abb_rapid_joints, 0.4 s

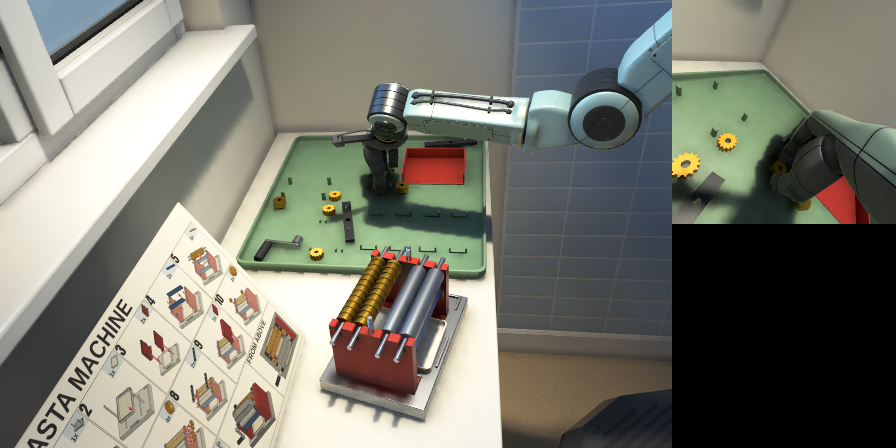R joints -35 31 62 -34 -77 68, 680 286 26, 1 0 -100, 86 -51 1, 8, tips 20 36 149, 21 75 151, 8 52 88, -13 48 78. Torso joints 689. Base. Camera -212 913 720, 70 -40 -59, -56 -82 -11
MoveAbsJ [-34.5,31.0,61.7,-34.3,-77.0,68.3], vmax, fine, tool0;
g_MoveTo 8.3;
Set_thumb [19.8,36.4,148.7];
Set_index [20.7,75.0,150.6];
Set_middle [7.8,52.4,88.3];
Set_ring [-13.5,48.4,78.0];
Set_torso [689.1];
Set_base [0.0,0.0,0.0];

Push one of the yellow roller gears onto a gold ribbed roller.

MoveAbsJ [-34.5,31.0,62.2,-34.0,-77.6,67.9], vmax, fine, tool0;
g_MoveTo 0.0;
Set_thumb [21.2,53.8,143.7];
Set_index [23.7,57.5,144.6];
Set_middle [7.9,51.7,82.0];
Set_ring [-13.4,48.4,73.5];
